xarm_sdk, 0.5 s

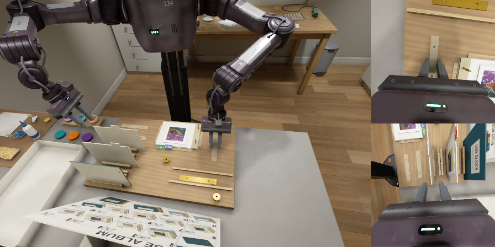R 502 -294 192, 7 37 -93, 98 -20 0, 30. L 539 177 37, 34 -6 -94, -18 -98 0, 19. Base. Camera 984 96 663, -68 -4 -73, 2 100 -8
right.set_servo_cartesian([502.3, -294.4, 192.2, -179.7, -22.3, 78.3])
right.set_gripper_position(234)
left.set_servo_cartesian([538.6, 176.8, 36.9, -180.0, -20.1, -10.6])
left.set_gripper_position(145)
base.move(0.0, 0.0, 0.0)

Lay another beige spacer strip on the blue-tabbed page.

right.set_servo_cartesian([501.9, -294.4, 192.6, -179.7, -22.3, 78.3])
left.set_servo_cartesian([503.2, 171.0, 78.0, -180.0, -20.1, -11.1])
left.set_gripper_position(0)
